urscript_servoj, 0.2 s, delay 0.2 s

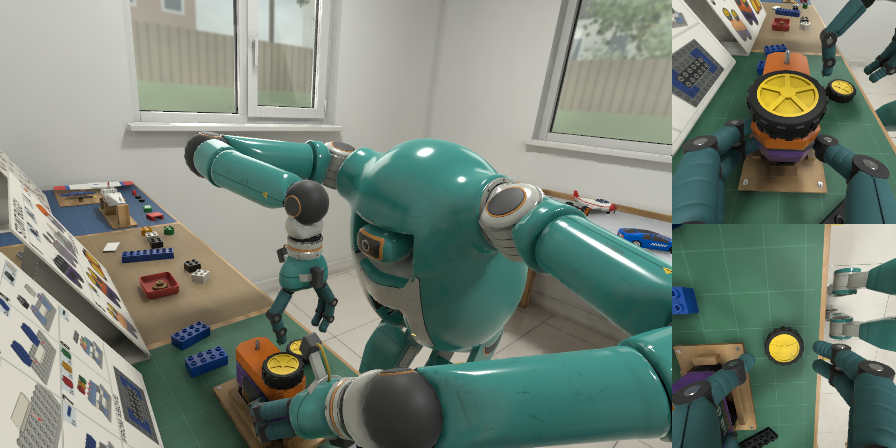R joints 118 37 -80 116 94 -84 -76, 360 24 859, -1 -1 -100, -100 0 1, 63, tips 0 -41 146, 12 39 147, -12 40 147. L joints 74 83 -59 106 -41 48 -166, 476 155 856, 0 -82 -58, -100 1 -1, 45, tips 0 32 145, 12 -31 146, -12 -30 146. Torso joints 388. Base. Camera 710 515 1255, -61 -73 -31, -78 63 6
servoj([2.0628, 0.6512, -1.4005, 2.0251, 1.6458, -1.4586, -1.3298]) # right
rq_move(127) # right
set_thumb([0.000, -0.041, 0.146]) # right
set_index([0.012, 0.039, 0.147]) # right
set_middle([-0.012, 0.040, 0.147]) # right
servoj([1.2924, 1.4528, -1.0371, 1.8568, -0.7201, 0.8417, -2.8953]) # left
rq_move(163) # left
set_thumb([0.000, 0.032, 0.145]) # left
set_index([0.012, -0.031, 0.146]) # left
set_middle([-0.012, -0.030, 0.146]) # left
set_torso([0.388])
set_base([0.000, 0.000, 0.0000])

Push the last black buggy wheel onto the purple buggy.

servoj([2.0296, 0.6364, -1.4272, 2.0145, 1.5996, -1.4391, -1.3315]) # right
set_thumb([0.000, -0.041, 0.145]) # right
set_index([0.012, 0.040, 0.147]) # right
servoj([1.2897, 1.4483, -1.0419, 1.8532, -0.7256, 0.8391, -2.8956]) # left
rq_move(194) # left
set_thumb([0.000, -0.001, 0.133]) # left
set_index([0.012, -0.006, 0.138]) # left
set_middle([-0.012, -0.005, 0.138]) # left
set_base([0.000, 0.000, -0.0001])
